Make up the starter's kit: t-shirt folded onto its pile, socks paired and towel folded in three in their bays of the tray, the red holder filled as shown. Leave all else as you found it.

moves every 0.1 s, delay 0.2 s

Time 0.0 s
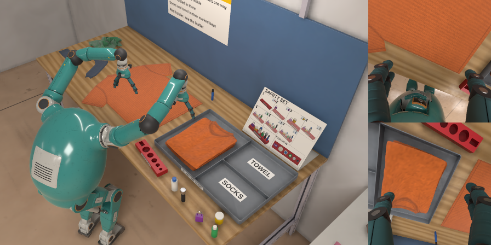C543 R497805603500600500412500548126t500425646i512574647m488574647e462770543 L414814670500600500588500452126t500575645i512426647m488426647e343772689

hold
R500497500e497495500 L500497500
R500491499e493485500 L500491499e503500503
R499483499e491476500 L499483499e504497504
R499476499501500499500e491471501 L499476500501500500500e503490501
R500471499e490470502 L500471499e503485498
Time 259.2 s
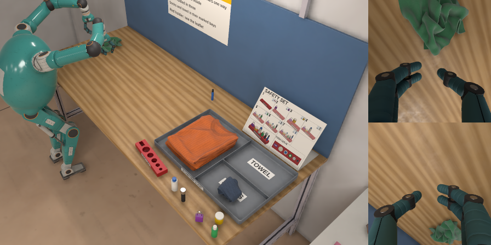C543 R369818785515598510402515491028t500477645i512522646m488522646e368766703 L328818860514598510598485509028t500523645i512478647m488478647e251773878

B501522500
B500520500
B500518500
B501517500
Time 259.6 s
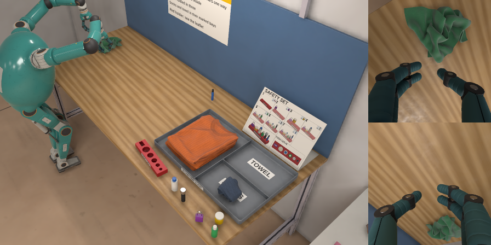C543 R364818793515598510402515491028t500477645i512522646m488522646e362766712 L323818868514598510598485509028t500523645i512478647m488478647e245773887

B501515500
B500514499
B500512499
B500510500
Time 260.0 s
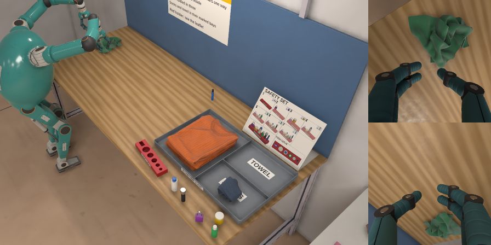C543 R360818799515598510402515491028t500477645i512522646m488522646e358766718 L319818874514598510598485509028t500523645i512478647m488478647e241773893

B500508501
B500506500
B501504500
B501503500
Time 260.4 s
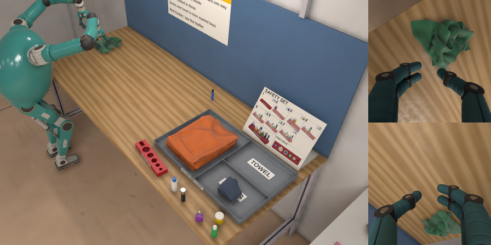C543 R357818802515598510402515491028t500477645i512522646m488522646e355766722 L316818878514598510598485509028t500523645i512478647m488478647e238773897

hold
hold
hold
hold
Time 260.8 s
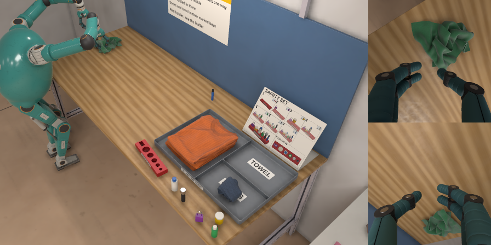C543 R357818803515598510402515491028t500477645i512522646m488522646e354766723 L316818879514598510598485509028t500523645i512478647m488478647e238773898

hold
hold
B500501495
B498502483
B497504467
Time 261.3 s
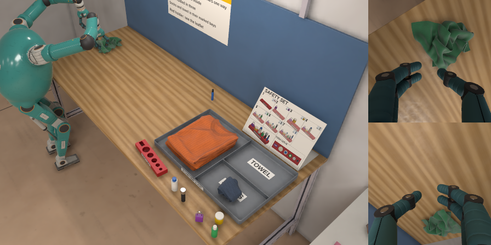C543 R357818803515598510402515491028t500477645i512522646m488522646e354766723 L316818878514598510598485509028t500523645i512478647m488478647e238773898

B496506453
B495508442
B494509435
B493510432
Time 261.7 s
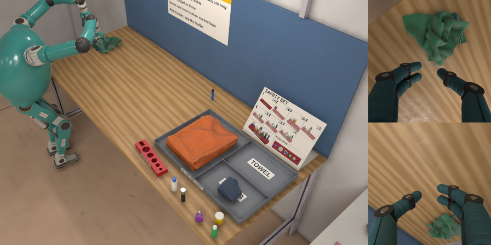C543 R358818792515598509401515500028t500477645i512522646m488522646e348766712 L324818871515598509599485500028t500523645i512477647m488478647e248773898

B494509434
B495508440
B496507451
B496505464
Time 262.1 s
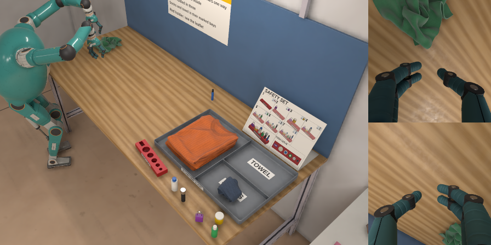C543 R355818767517598506403516520028t500477645i512522646m488522646e330766691 L338818851517598506597485480028t500523645i512478647m488478647e269773893

B498503480
hold
hold
B501499506
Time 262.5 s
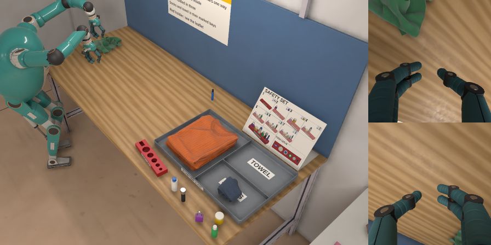C543 R352818754518598504406516532028t500477645i512522646m488522646e317766681 L344818839517598504594485469028t500523645i512478647m488478647e281773888

B501498515
B501498515
hold
hold
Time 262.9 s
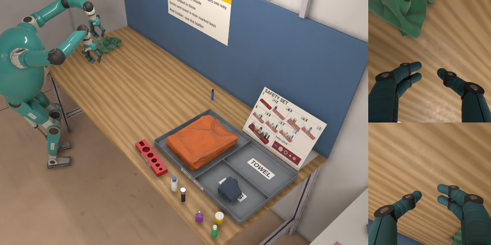C543 R353818756517598504406515529028t500477645i512522646m488522646e320766683 L343818841517598504594485471028t500523645i512478647m488478647e279773889

hold
hold
hold
hold
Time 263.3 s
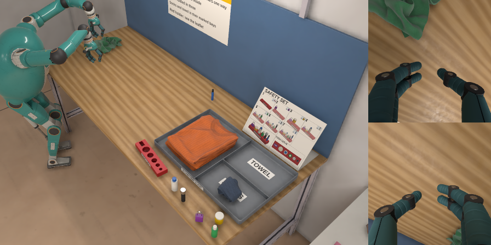C543 R353818758517598504405515528028t500477645i512522646m488522646e321766684 L343818843517598504595485472028t500523645i512478647m488478647e278773890

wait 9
B500500503
B501499507
B501499509
B501499507
R500500501 L501501501 B500500498
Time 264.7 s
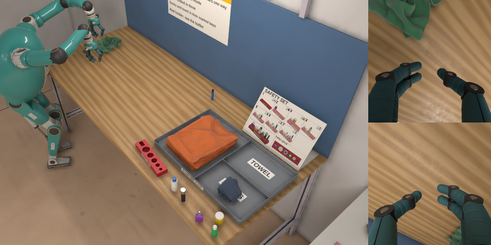C543 R353818759517598504405515527028t500477645i512522646m488522646e322766685 L342818844517598504595485473028t500523645i512478647m488478647e277773890

R498501505501501500500 L502503506501503500500
R496502511501502501500 L505505512501506501500i500501500m500501500
R494503518501503502500t500504499i500497499m500498499 L509508520502509501500
R493504522502504502500t500500501i500499500m500501500 L512512525502512501500
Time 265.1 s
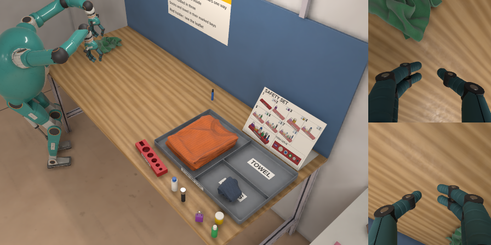C543 R353818760517598505405515528028t500477645i512522646m488522646e323766685 L343819845517598505595485471028t500523645i512478647m488478647e276774891

R492504524502505502500t500503500i500498500m500498500 L512513527502514501500
R492504525502505502500t500499501i500501501m500501501 L512512527503514501500t500499500i500501500m500501500
R492504525503505501500m500499500 L513512528503514501500
R492505525503505501500t500501500i500499500 L514513528503514500500
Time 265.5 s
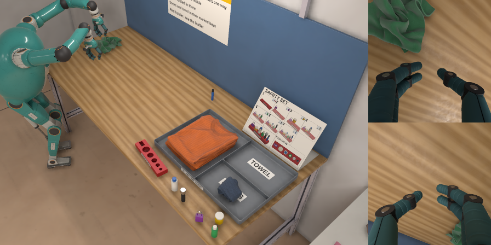C543 R350820769515599506407512534026t500478645i512520646m488521646e326767692 L347823855516599504588487455027t500523645i512478647m488479647e275777893

R492505526503505502500t500500499i500499500m500499500 L513514528503514500500
R492504526502505502500t500501500 L513513528503514501500t500499500i500501500m500501500
R492504525502505502500 L513513528503514501500
R492505525503505502500i500499500 L513512528503514501500
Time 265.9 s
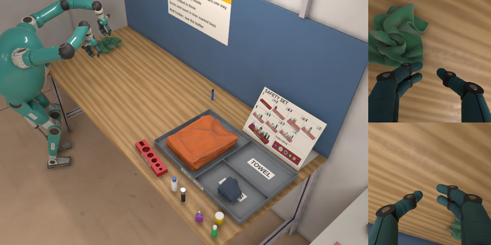C543 R347822781513599509409508541025t500479645i512520647m488521646e329768701 L353829867516599505577491437026t500522645i512479647m488479647e275780893

R492505525503505502500e502498519 L513512528503514501500
R492504525503505502500e502499520 L513512527503514500500
R492503523502504502500 L512512526503513500500
R493504520502504502500m500499500 L510511523502511501500t500499500i500501500m500501500
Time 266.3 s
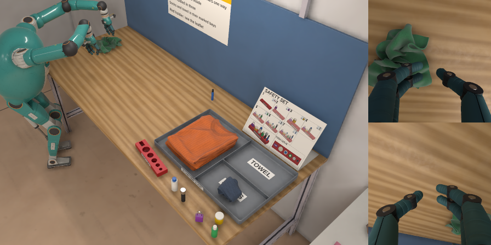C543 R343824792511599512413504548024t500479646i512520647m488520646e331768710 L359834880515599506562495421024t500521645i512480646m488480647e277783892

R495502515502503501500 L509506517502508500500t500499500
R497502510 L505505511502505500500t500500501
R498501505501501500500 L502503505501503500500t500501500
hold
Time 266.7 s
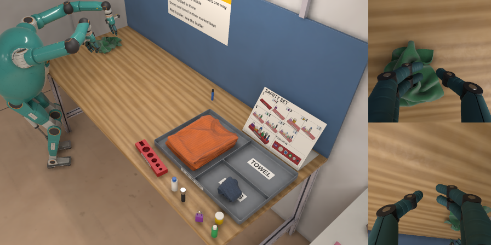C543 R340825801509599514416500554023t500479646i512519647m488520646e332769718 L364839890516599506548498412023t500520645i512480646m488481647e280786890

hold
hold
L501505500500499500500
L501512501
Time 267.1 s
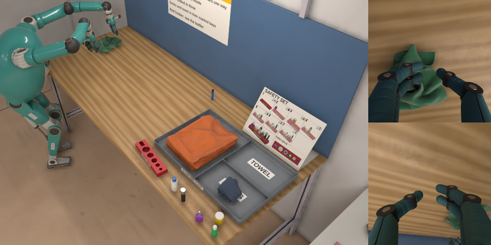C543 R340825802510598515416500554023t500479646i512519647m488520646e332769719 L365839891516598507545499411023t500521645i512481646m488481647e280786889

L502520501499498501500t500499500
L503525502499497501500
L503528502500497501500
L502528502500497501500
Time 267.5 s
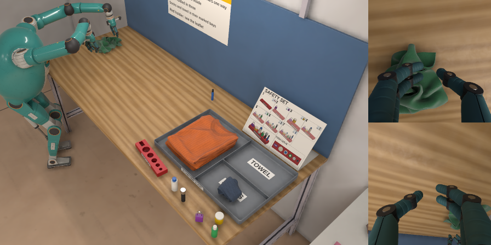C543 R340825802510598515416500554023t500479646i512519647m488520646e332769719 L365844891515599506547498412023t500521645i512481646m488481647e281789889

L503526502500497501500
L502524502500497501500
L502519501
L501513501500499500500
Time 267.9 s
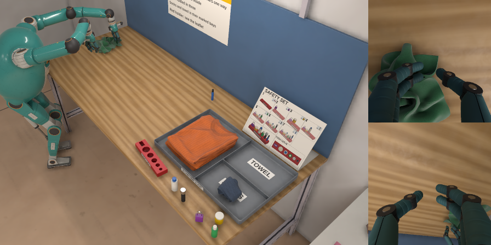C543 R340825802510598515416500554023t500479646i512519647m488520646e332769719 L366857892513599506551499414023t500520645i512481646m488481647e284795886

hold
L500501500
hold
hold
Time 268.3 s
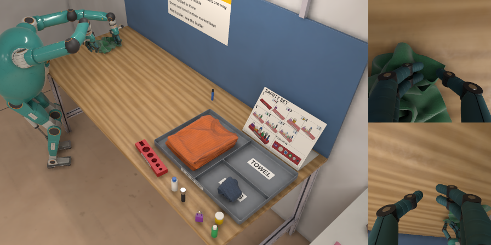C543 R340825802510598515416500554023t500479646i512519647m488520646e332769719 L367863893512599507553499415023t500520645i512481646m488481647e285798884

L501505500
L501508499
L501506499
Lm500499500
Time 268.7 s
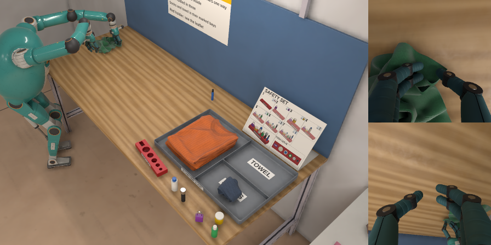C543 R340825802510598515416500554023t500479646i512519647m488520646e332769719 L367864893513599507553499415023t500520645i512481646m488481647e285798884

hold
hold
L500503500
L500504500
L500504500
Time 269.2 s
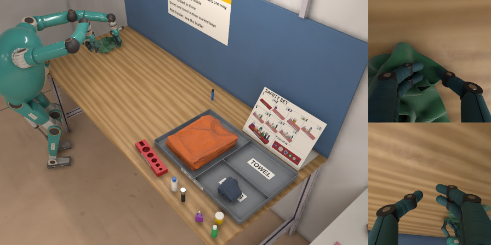C543 R340825802510598515416500554023t500479646i512519647m488520646e332769719 L367865892513599507553499415023t500520645i512481646m488481646e286799884

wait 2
Lm500499501
L500504499
hold
L500504500
hold
Lm500499502
Lt500498500i500502500m500501501
Lt500496499m500501500
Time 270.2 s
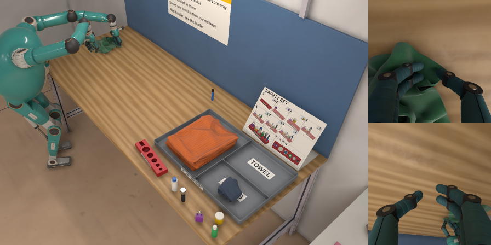C543 R340825802510598515416500554023t500479646i512519647m488520646e332769719 L367865892512599507553499415022t500520645i512481646m488481646e286799883

Lt500493498i500505499m500504499
Lt500492497i500506498m500506498
Lt500493498i500506498m500506499
Lt500493498i500506498m500506499
Lt500493497i500506498m500505499
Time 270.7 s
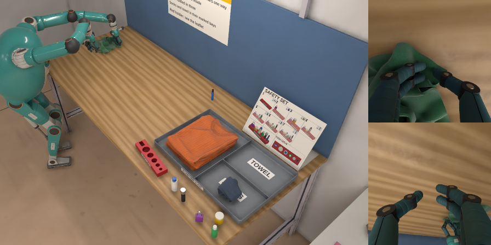C543 R340825802510598515416500554023t500479646i512519647m488520646e332769719 L367866892512599507553499415010t500513643i512486645m488486644e286800883

Lt500493497i500506498m500505499
Lt500493497i500506498m500506499
Li500505499
Lt500493498i500507498m500506499
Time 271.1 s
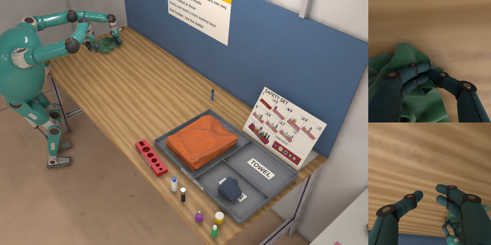C543 R340825802510598515416500554023t500479646i512519647m488520646e332769719 L367866892512599507553499415000t500506641i512492643m488492643e286800883

Lt500492497i500508498m500507498
Lt500492496i500508497m500508497
Lt500490496i500509497m500509497
Lt500490495m500509497
Lt500490495
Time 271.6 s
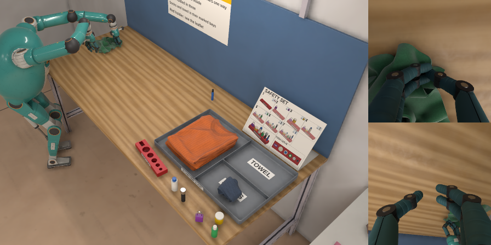C543 R340825802510598515416500554023t500479646i512519647m488520646e332769719 L367866892512599507553499415000t500502640i512496643m488495643e286800883

Lt500490494i500509496m500510496
Lt500489494
hold
hold
Li500509496m500510496
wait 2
L500498499t500489494
L499494498m500511495
L499488498
R500500500 L499483497t500489494i500510495m500511495
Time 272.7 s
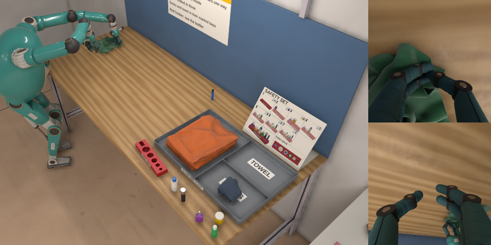C543 R340825802510598515416500554023t500479646i512519647m488520646e332769719 L367865892512599507553499415000t500501641i512498643m488496644e286799884

L499480497
L498481496
L498482497t500488494m500511495
L499484498
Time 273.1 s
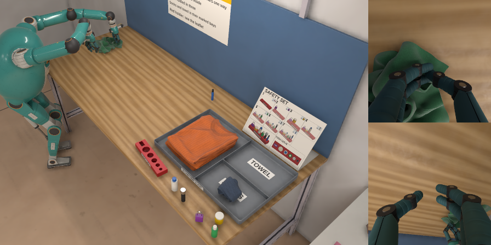C543 R340825802510598515416500554023t500479646i512519647m488520646e332769719 L367859891513599507553499415000t500500641i512498644m488496644e285796885

L499488498
L499492498t500488493i500511495m500512495
L500495499t500493496i500507497m500508497
Lt500499499i500502499m500503499
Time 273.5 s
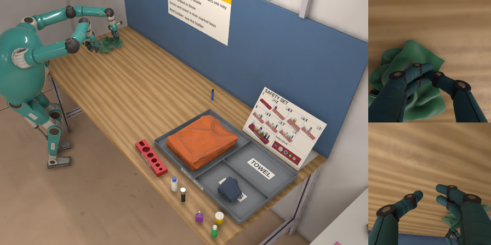C543 R340825802510598515416500554023t500479646i512519647m488520646e332769719 L366852890513599507553499415000t500500641i512498644m488496644e284792886

Lt500505502i500497501m500498501
Lt500505502i500497501
Lt500505502
Li500498501
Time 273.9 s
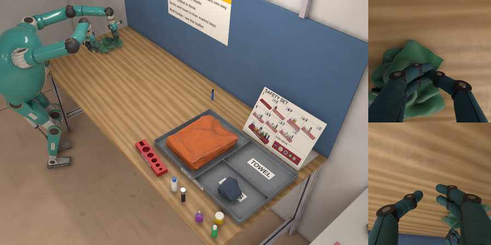C543 R340825802510598515416500554023t500479646i512519647m488520646e332769719 L366850890513599507553499415000t500502642i512497645m488495645e284792886

L500500500i500498501
hold
L501500500500500501500t500500501
L501501501499500501500t500501500i500498500m500499500
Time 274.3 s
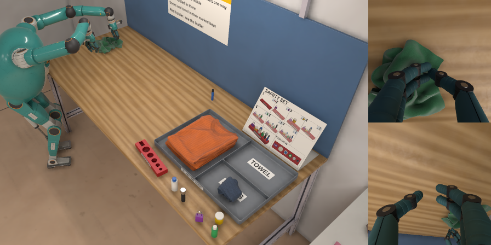C543 R340825802510598515416500554023t500479646i512519647m488520646e332769719 L366850890513599507553499415000t500506644i512495646m488494646e284792886

L501502501499500501500t500505501i500495501m500495501
L501503501499500502500t500509501i500492501m500492501
L501503500499500502500t500507501i500494501m500494501
L501503501t500507501i500493500m500493500
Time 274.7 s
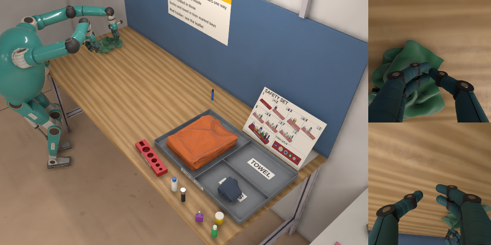C543 R340825802510598515416500554023t500479646i512519647m488520646e332769719 L366851890511599506553499415000t500507644i512493646m488493646e285792885

L501504501499500502500i500496500m500496500
L501505500t500505500i500494500m500494500
L501506500499500502500i500496500m500496500
L501507501t500505500i500495500m500495500
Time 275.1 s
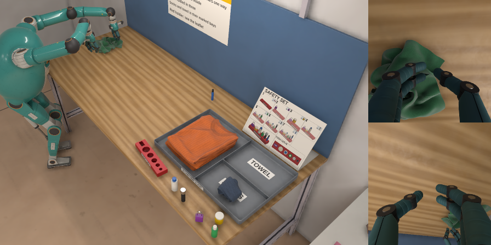C543 R340825802510598515416500554023t500479646i512519647m488520646e332769719 L367852890508600504553499415014t500516646i512485647m488485646e287793882

L501507501499500501500
L500507501499500502500t500505500i500495500m500495500
L500508500
L501509500500499501500t500505500i500495500m500495500
